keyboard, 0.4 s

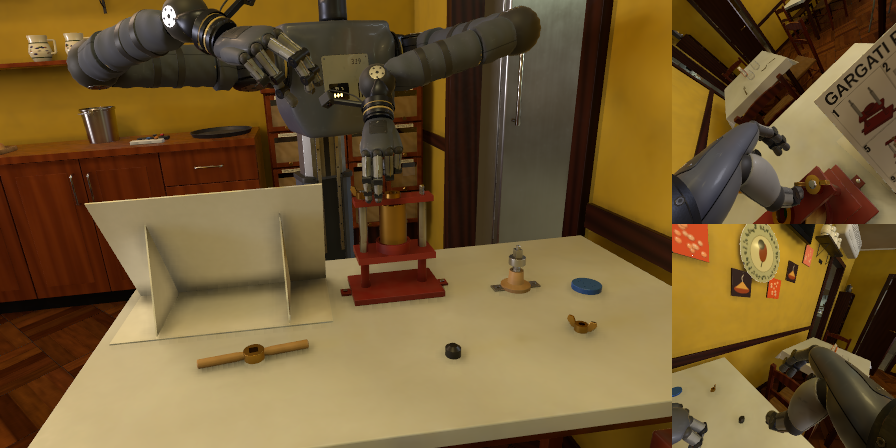R -55 30 705, 58 81 1, 49 -34 -81, 59, tips 15 10 124, 24 84 125, 6 84 125, -10 40 66, -22 39 60. L 57 231 848, 0 100 0, 7 0 100, 54, tips 17 -10 124, 24 -78 125, 6 -79 126, -10 -40 66, -22 -39 60. Camera 465, -2 33 95, 100 6 0

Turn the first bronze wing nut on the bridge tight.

R> x1 L> a39 s4 x7 thumb 0 -4 0
